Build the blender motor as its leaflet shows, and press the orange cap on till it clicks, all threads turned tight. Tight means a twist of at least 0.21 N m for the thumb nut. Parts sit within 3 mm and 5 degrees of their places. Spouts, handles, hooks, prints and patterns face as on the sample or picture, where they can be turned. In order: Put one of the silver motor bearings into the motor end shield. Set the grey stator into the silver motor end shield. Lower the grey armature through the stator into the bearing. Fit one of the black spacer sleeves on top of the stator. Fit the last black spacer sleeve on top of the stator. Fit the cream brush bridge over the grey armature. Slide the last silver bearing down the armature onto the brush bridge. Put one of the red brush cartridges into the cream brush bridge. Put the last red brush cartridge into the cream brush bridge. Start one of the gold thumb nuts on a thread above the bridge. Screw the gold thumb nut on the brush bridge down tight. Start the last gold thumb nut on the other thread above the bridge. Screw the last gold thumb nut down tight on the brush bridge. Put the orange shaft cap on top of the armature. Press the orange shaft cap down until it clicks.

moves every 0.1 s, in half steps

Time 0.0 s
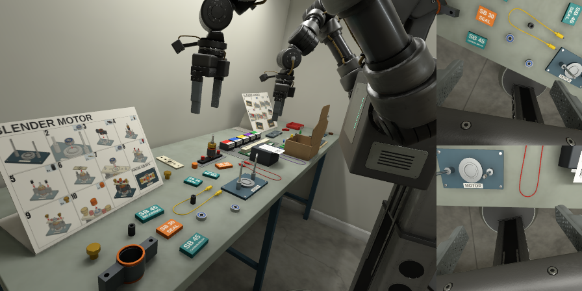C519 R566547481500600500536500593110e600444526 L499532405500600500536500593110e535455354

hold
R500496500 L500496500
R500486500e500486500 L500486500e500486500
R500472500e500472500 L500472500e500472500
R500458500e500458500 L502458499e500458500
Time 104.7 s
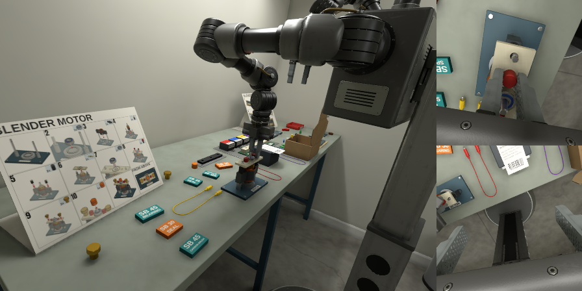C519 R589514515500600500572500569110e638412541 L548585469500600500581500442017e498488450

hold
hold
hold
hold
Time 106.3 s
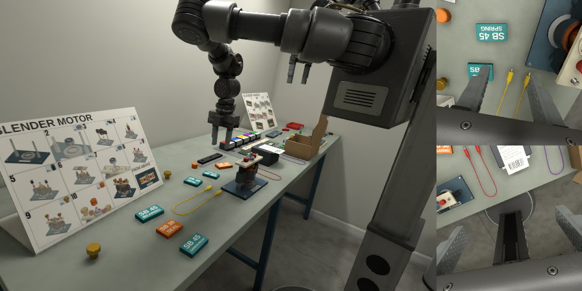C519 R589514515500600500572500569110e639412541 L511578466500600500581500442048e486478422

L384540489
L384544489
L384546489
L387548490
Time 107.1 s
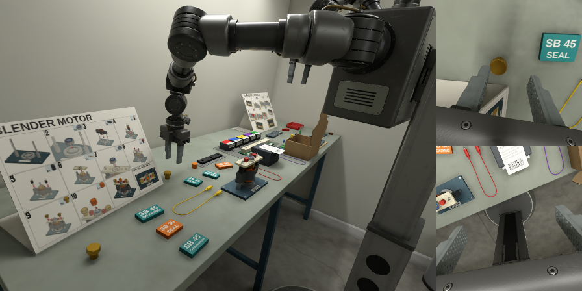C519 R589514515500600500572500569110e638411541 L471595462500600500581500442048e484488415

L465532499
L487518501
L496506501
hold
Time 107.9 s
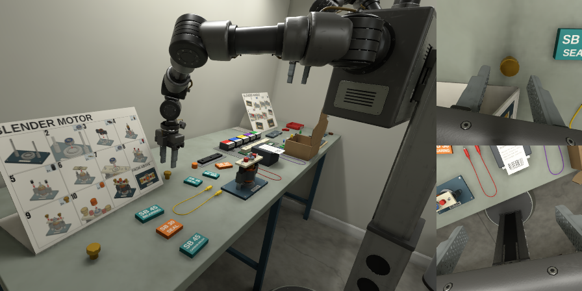C519 R589514515500600500572500569110e638411541 L466601462500600500578500437048e485492417

L501538497500528500500
L500544500500520500500
L500542500
L500532500500504500500
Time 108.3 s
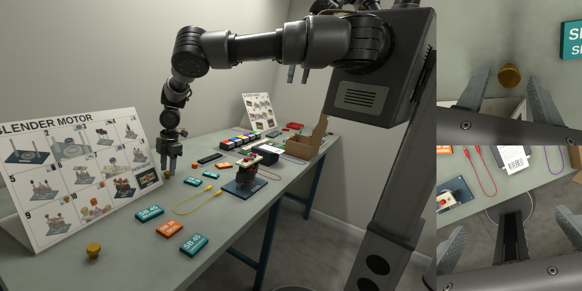C519 R589514515500600500572500569110e639412541 L466609462500600500570500428048e486498419

L500516500
hold
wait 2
L500500500500500500460
L500500500500500500460
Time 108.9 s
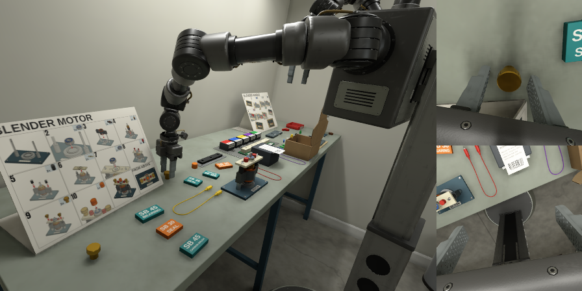C519 R589514515500600500572500569110e639412541 L466610462500600500570500428048e486500420

L500500500500500500460
hold
L500500500500500500468
hold
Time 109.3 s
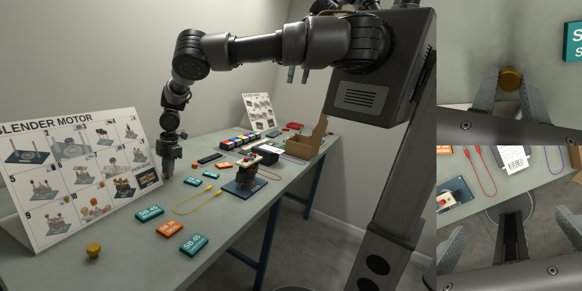C519 R589514515500600500572500569110e639412541 L466610462500600500570500428027e486500420

hold
hold
L502488499
L504472500
L520448503500496500500
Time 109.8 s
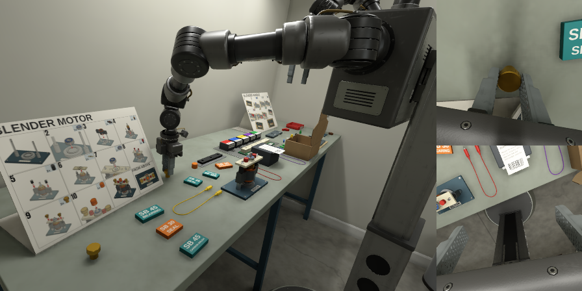C519 R589514515500600500572500569110e639412541 L466607462500600500570500428027e486498419

L543430507500490500500
L571426511500484500500
L589430513500478500500
L600438515499476498500e496466495
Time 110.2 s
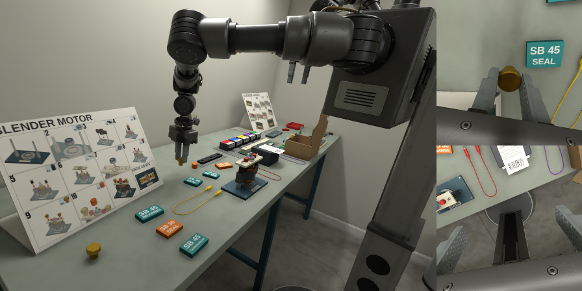C519 R589514515500600500572500569110e638412541 L480594464499600500578501437027e484490414

L605444515499472498500e499472503
L607450516499470498500e501478514
L610452517499468498500e504480526
L612454517499466498500e506480538
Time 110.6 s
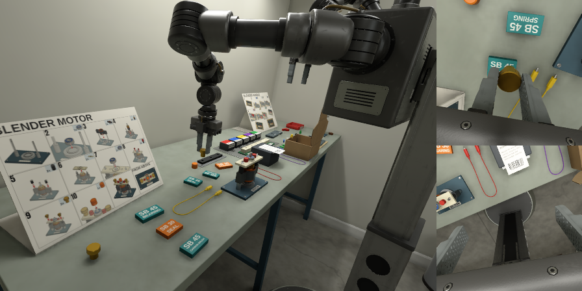C519 R589514515500600500572500569110e638412541 L501584467500600500589500454027e484485416

L612456517499466498500
L612458517500466500500
L612460517499468498500
Re500502500 L614462518499468498500e528470583
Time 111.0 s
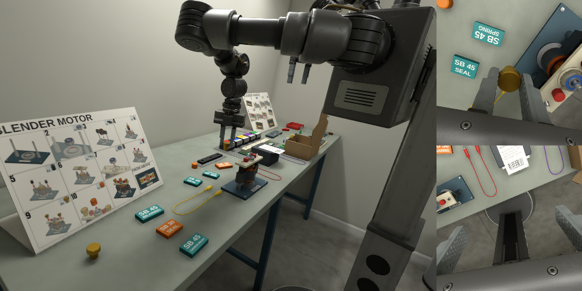C519 R589514515500600500572500569110e638411541 L522576470500600501597500475027e487482426

L616464517499470498500e540456598
L616470517498474501500e544462603
L614480516499476498500e554484599
L598500513499482498500
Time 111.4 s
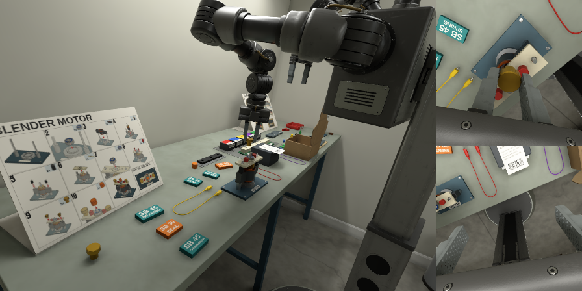C519 R589514515500600500572500569110e638412541 L544571473500600500600500491027e495476445

L573518510499486498500
L543530505
L518530502
L502520499
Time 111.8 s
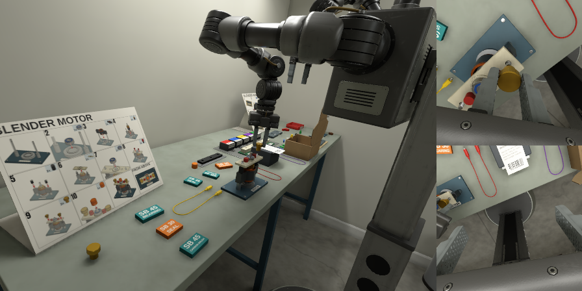C519 R589514515500600500572500569110e638412541 L552576475501600500600499496027e501481454

hold
hold
hold
L501504502501500502500
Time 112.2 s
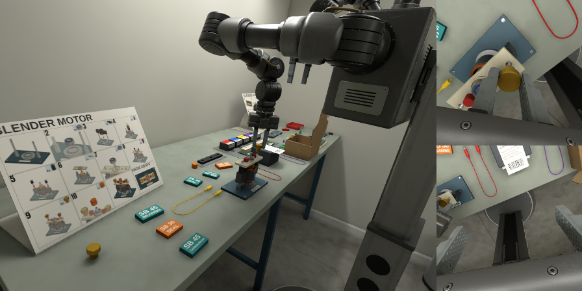C519 R589514515500600500572500569110e638412541 L552577474500600500600499496027e501482454

L499512503
L498514501
L500512500
L500512500
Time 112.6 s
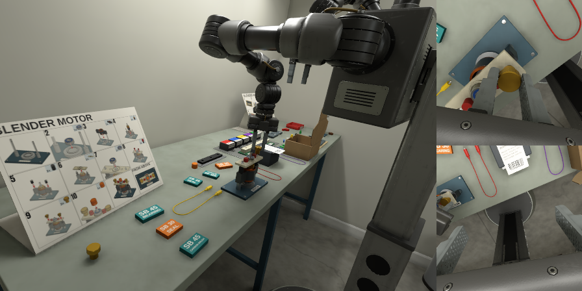C519 R589514515500600500572500569110e638412541 L552579475500600500600500496027e501484455

L502512499
hold
L500502500
hold
hold
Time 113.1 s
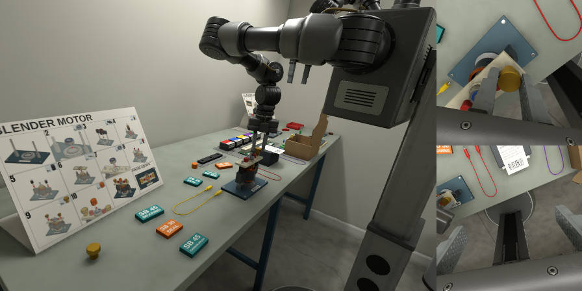C519 R589514515500600500572500569110e638412541 L552580475500600500600500496027e501485455

L500502500500514500500
L500502500500534500500
L500502500500570500500
Re501500502 L500502500500600500500e501494504
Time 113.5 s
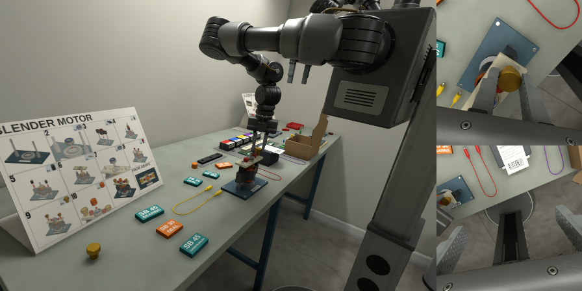C519 R589514515500600500572500569110e638412541 L552580475500600500594500466027e501485455

L500502500500618500500
L500500500500622500500
L500500500500624500500
L502500499500622500500e501492504
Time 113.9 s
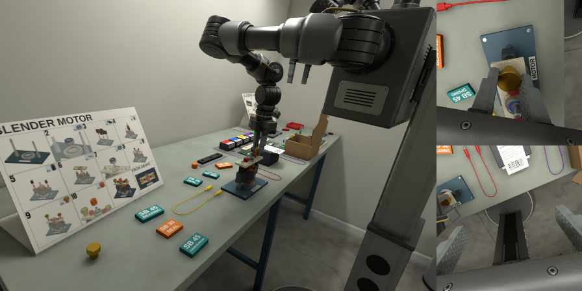C519 R589514515500600500572500569110e638412541 L552580475500600500540500409027e501484455

L502500499500622500500
L502500499500622500500
L500500500500622500500
L500500500500622500500e501494504
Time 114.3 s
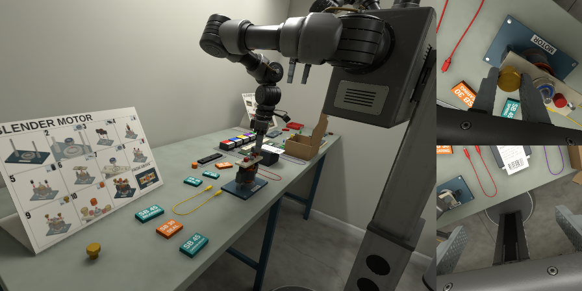C519 R589514515500600500572500569110e638412541 L552580475500600500471500404027e502483455

L500502500500620500500
L500502500500622500500
L500502500500622500500e501492502
L500502500500622500500
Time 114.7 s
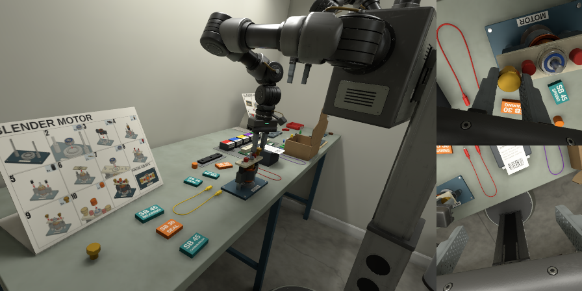C519 R589514515500600500572500569110e638412541 L552580475500600500406500465027e502482456

L500502500500620500500
L500502500500622500500
L500502500500622500500
L500502500500622500500e504494505
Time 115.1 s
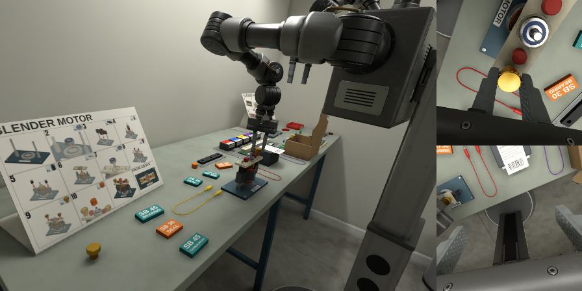C519 R589514515500600500572500569110e638412541 L552580475500600500410500544027e502481456

L500502500500622500500
L500502500500622500500
L500502500500624500500
L500502500500622500500e504492505
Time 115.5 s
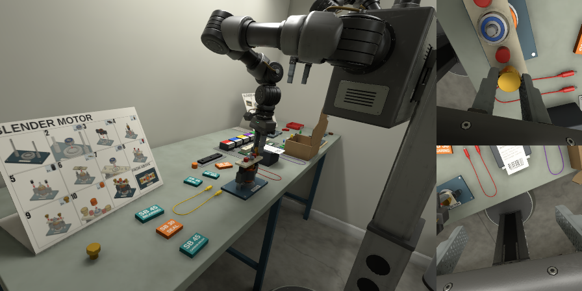C519 R589514515500600500572500569110e638412541 L552580475500600500470500595027e502480457

L500502500500620500500
L500502500500622500500
L500502500500622500500
L500502500500618500500
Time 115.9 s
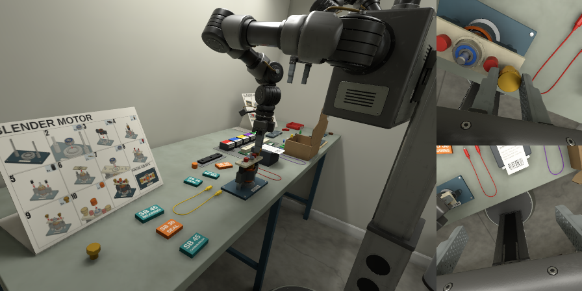C519 R589514515500600500572500569110e639412541 L552580475500600500548500587027e503479457

L500502500500598500500e504492505
L500502500500574500500
L500502500500542500500
L500502500500518500500
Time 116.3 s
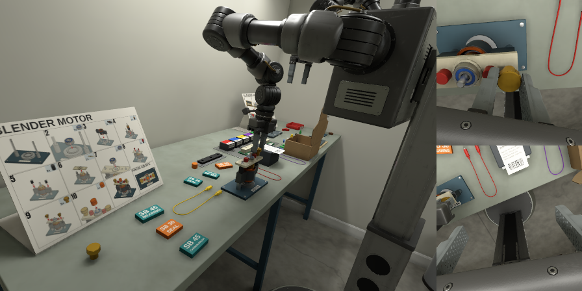C519 R589514515500600500572500569110e638412541 L552580475500600500581500558027e504478458

hold
hold
L500502500500492500511
L500500500500482500500
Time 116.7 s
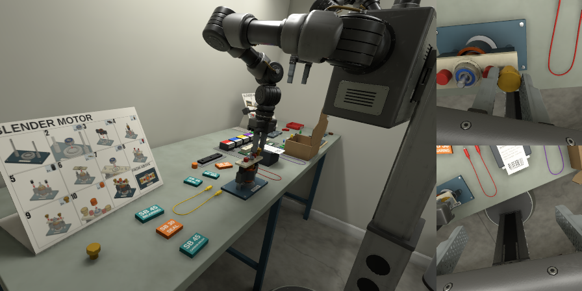C519 R589514515500600500572500569110e638412541 L552581475500600500580500560033e504478458

L500500500500452500500
L500500500500422500500
L502500499500394500500
L502498499500382500500
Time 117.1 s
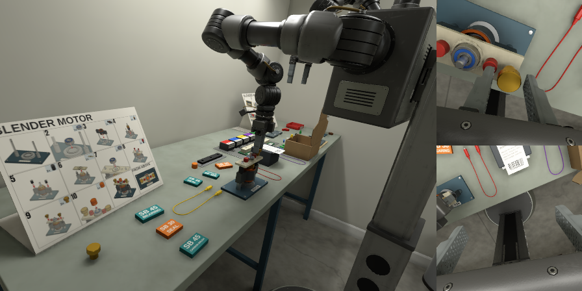C519 R589514515500600500572500569110e638412541 L552581475500600500538500593038e503479457

L500498500500376500500e499504498
L500500500500374500500
L500500500500374500500
L500500500500376500500e500504500
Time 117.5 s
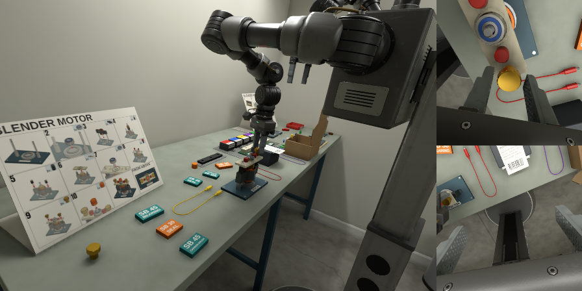C519 R589514515500600500572500569110e639412541 L552580475500600500457500590038e502480457

L500500500500376500500
L500500500500374500500
L502500499500374500500
L500500500500374500500e500502500
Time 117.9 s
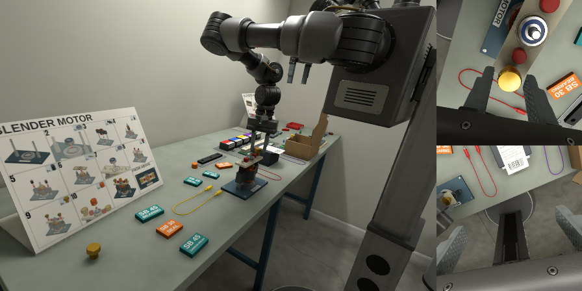C519 R589514515500600500572500569110e638412541 L552580475500600500404500528038e502482456

L500500500500376500500
L500500500500374500500
L500500500500374500500
L500500500500374500500e501502502
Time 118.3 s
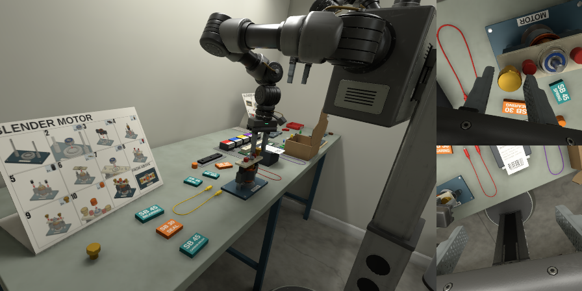C519 R589514515500600500572500569110e638411541 L552580475500600500415500448038e502483456

L500500500500374500500
L501500497498376501500
L502498499500374500500
L500500500500374500500
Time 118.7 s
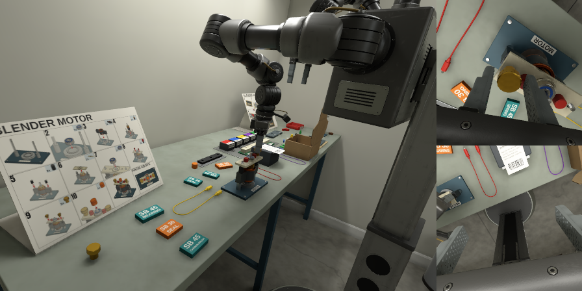C519 R589514515500600500572500569110e638412541 L552580475500600500482500402038e502483456

L500500500500374500500e497504499
L500500500500376500500
L500500500500374500500
L500500500500378500500e497502499
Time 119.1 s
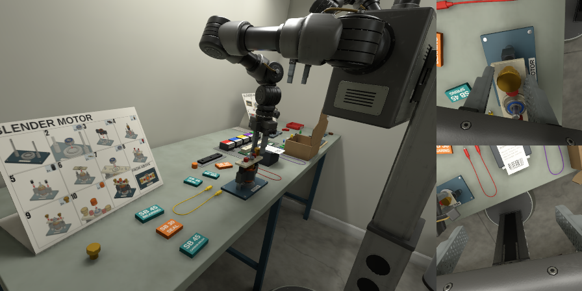C519 R589514515500600500572500569110e638412541 L552580475500600500561500421038e501485455

L500500500500398500500
L500500500500424500500
L500500500500456500500
hold
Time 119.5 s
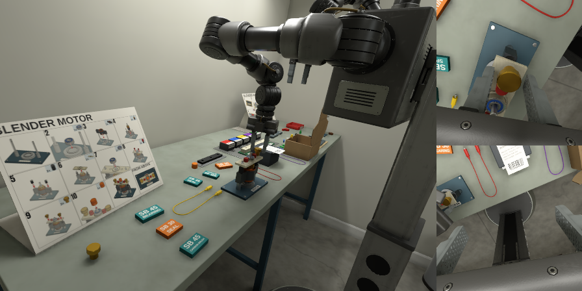C519 R589514515500600500572500569110e638412541 L552580475500600500590501455038e501485455

hold
hold
L502500499499500498462
hold
L500500500500500500500
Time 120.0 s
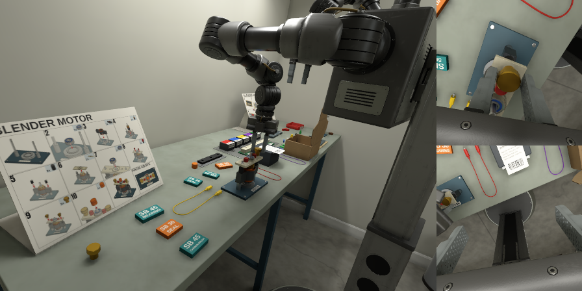C519 R589514515500600500572500569110e638412541 L552580475500600500590500456027e501485455

hold
hold
hold
L500500500500508500500
L500500500500524500500
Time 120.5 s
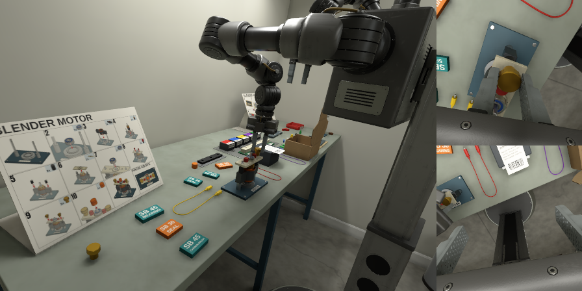C519 R589514515500600500572500569110e638412541 L552580475500600500588500453027e501485455

L500500500500552500500
L500500500501584502500e503494503
L500500500501610502500
L500500500500620500500
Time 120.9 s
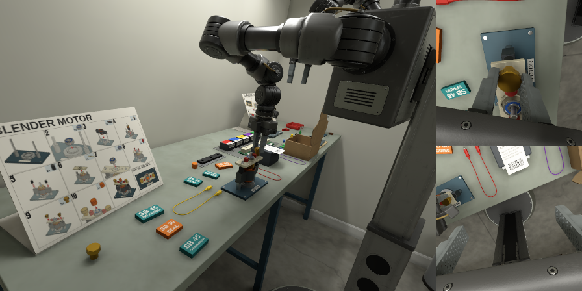C519 R589514515500600500572500569110e638412541 L552581475500600500548500412027e501484455

L500500500500622500500e501490504
L500500500500622500500
L500500500500622500500
L500500500500622500500
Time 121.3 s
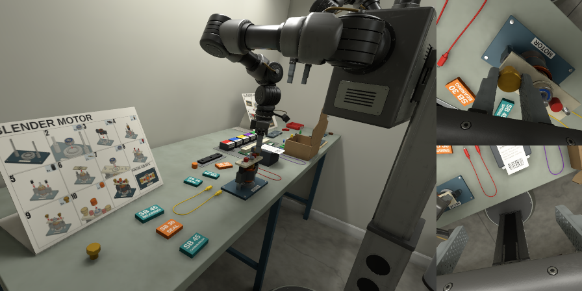C519 R589514515500600500572500569110e638412541 L552581475500600500470500405027e502483456

L500500500502622499500
L500500500502622499500e501492504
L500500500500622500500
L500500500500622500500
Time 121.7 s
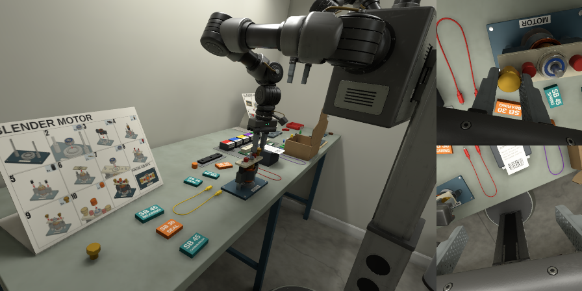C519 R589514515500600500572500569110e638412541 L552581475500600500410500457027e502482456

L500500500502622499500
L501500502502622499500
L501500502500622500500e504494505
L501500502500620500500
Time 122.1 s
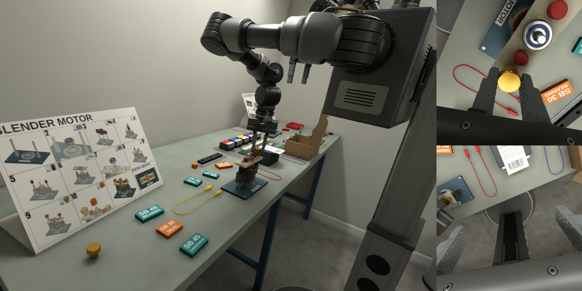C519 R589514515500600500572500569110e638412541 L552581475500600500404500526027e502482456

L501500502500620500500
L501500502500622500500e501490502
L503500501500622500500
L503500501500622500500
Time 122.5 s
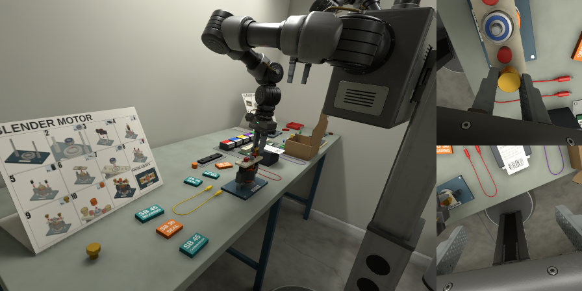C519 R589514515500600500572500569110e639412541 L552581475500600500453500588027e503480457

L502500499500620500500
L502500499500622500500e500496500
L502500499500622500500
L502500499500622500500e503494503
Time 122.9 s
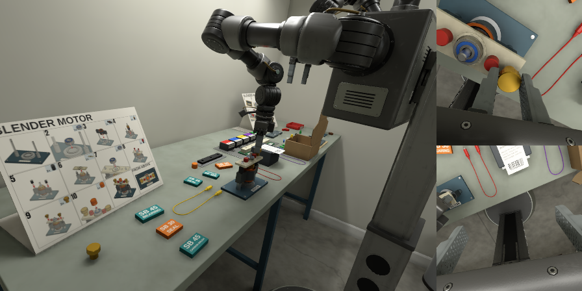C519 R589514515500600500572500569110e639412541 L552581475500600500540500591027e503480457

L502500499500610500500
L502500499500588500500
L502500499500558500500
L502500499500528500500
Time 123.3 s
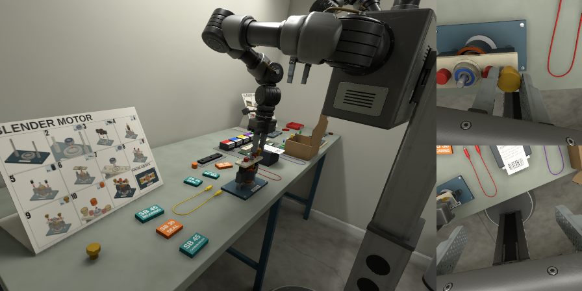C519 R589514515500600500572500569110e639412541 L552581475500600500581500558027e503479458

hold
hold
L502500499500494500511
L502500499500482500500
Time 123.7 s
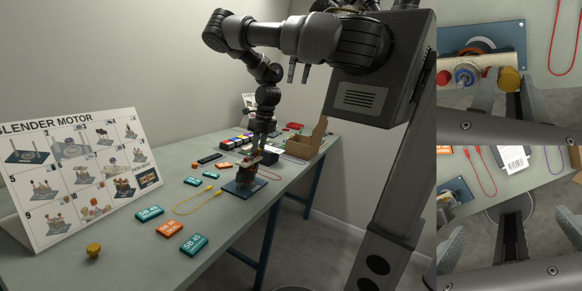C519 R589514515500600500572500569110e639412541 L552581475500600500581500559036e503479457

L502500499500452500500e501496502
L500500500500422500500
L498500501500396500500
L498500501500382500500
